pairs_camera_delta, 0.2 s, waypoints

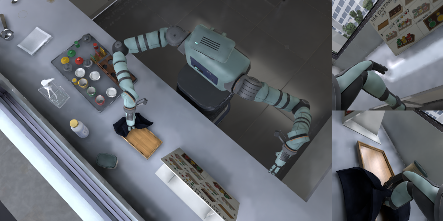R -183 80 1512, -2 34 94, -11 93 -34, 11, tips 6 27 104, 22 48 105, 4 53 105. L 525 254 1337, -3 33 94, 40 -86 32, 81, tips 13 10 103, 18 -89 104, 3 -89 105. Base. Camera 1479, 2 -34 -94

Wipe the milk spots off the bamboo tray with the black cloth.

R: position x=-23 y=-7 z=+5 rotation rx=+0.4 ry=+0.0 rz=+0.1 grip=-11 thumb thumb_x=+10 thumb_y=+29 thumb_z=-12 index index_x=-5 index_y=-16 index_z=-8 middle middle_x=+1 middle_y=-11 middle_z=-5 | L: position x=+0 y=+0 z=+0 rotation rx=+0.0 ry=+0.1 rz=+0.0 | base forward=+0 left=+0 turn_left=+0.0
